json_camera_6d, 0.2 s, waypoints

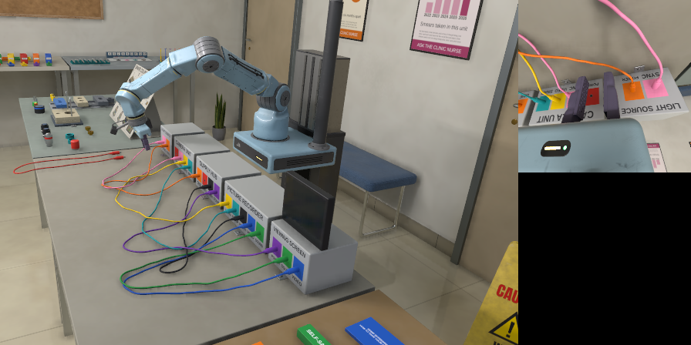R -431 -106 1685, 16 87 47, -47 -35 81, 24. Base. Camera 630, 7 -93 -37
{"arm": {"position": [-0.431, -0.106, 1.685], "rotation": [-0.869, 0.353, -0.347, -0.467, -0.353, 0.811], "gripper": 0.024}, "base": [0.000, 0.000, 0.000]}

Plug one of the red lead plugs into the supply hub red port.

{"arm": {"position": [-0.478, -0.108, 1.685], "rotation": [-0.874, 0.348, -0.340, -0.458, -0.354, 0.816], "gripper": 0.024}, "base": [0.000, 0.000, 0.000]}
